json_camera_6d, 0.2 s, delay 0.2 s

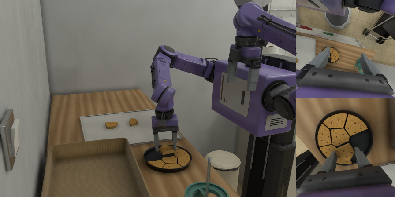R 67 184 1090, 6 95 32, -100 7 -2, 57. L 309 -52 948, -1 95 32, 34 30 -89, 94. Base. Camera 566, 1 -95 -32
{"right": {"position": [0.067, 0.184, 1.090], "rotation": [0.042, 0.320, -0.947, -0.997, 0.069, -0.021], "gripper": 0.057}, "left": {"position": [0.309, -0.052, 0.948], "rotation": [0.939, -0.102, 0.329, 0.344, 0.299, -0.890], "gripper": 0.094}, "base": [0.000, 0.000, 0.000]}

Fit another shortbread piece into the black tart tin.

{"right": {"position": [0.066, 0.192, 1.092], "rotation": [0.041, 0.319, -0.947, -0.997, 0.069, -0.020], "gripper": 0.055}, "left": {"position": [0.309, -0.052, 0.948], "rotation": [0.939, -0.102, 0.329, 0.344, 0.299, -0.890], "gripper": 0.094}, "base": [0.000, 0.000, 0.000]}
